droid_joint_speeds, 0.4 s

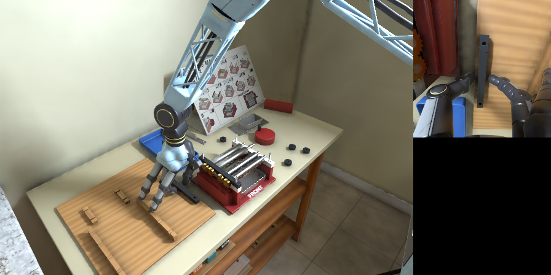R joints -7 55 3 95 -2 29 -71, 753 126 32, 1 3 -100, 15 99 3, 28, tips 0 -27 176, 30 124 157, 0 24 178, -30 124 157. Torso joints 647. Base. Camera 274 586 697, 50 -64 -59, -80 -60 -3

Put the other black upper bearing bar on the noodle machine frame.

[0.00, 0.01, 0.00, 0.00, 0.00, 0.00, 0.00, 0.87, 0.000, 0.009, 0.000, 0.000, 0.000, 0.000, 0.000, -0.012, 0.000, 0.000, 0.000, 0.000, 0.000, 0.000, 0.000, 0.000]
